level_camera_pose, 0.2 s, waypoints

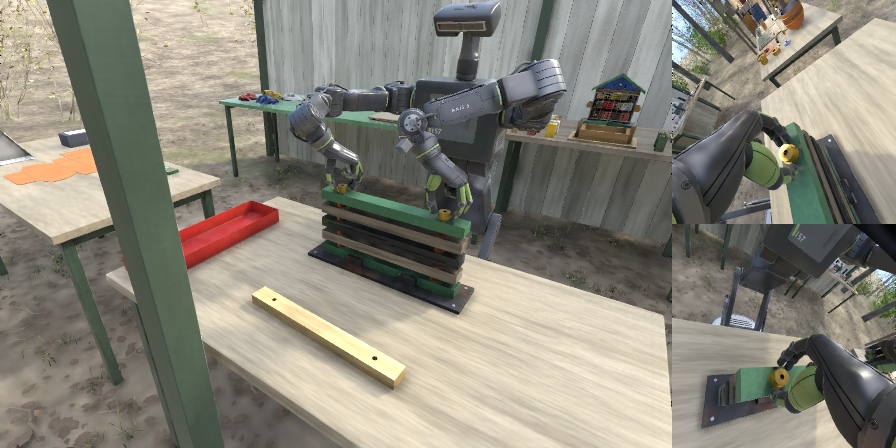R 19 384 999, 1 100 1, 93 -2 36, 37, tips 15 21 124, 24 72 125, 7 73 125, -10 40 66, -21 39 60. L 261 383 824, 1 100 0, -87 1 48, 36, tips 15 -22 124, 24 -73 125, 6 -73 125, -10 -40 65, -21 -39 59. Base. Camera 1399, 0 45 89, 100 0 0
R505596500501600501593498536037t500500500i500500500m500500500r500500500l500500500 L565596456501600500413501548036t500500500i500500500m500500500r500500500l500500500 B500500500

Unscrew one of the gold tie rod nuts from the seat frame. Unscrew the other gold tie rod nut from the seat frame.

R505596500502600501593498536037i500501500l500500499 L565596456501600500413500549036m500499500r500500501l500499499 B500501500
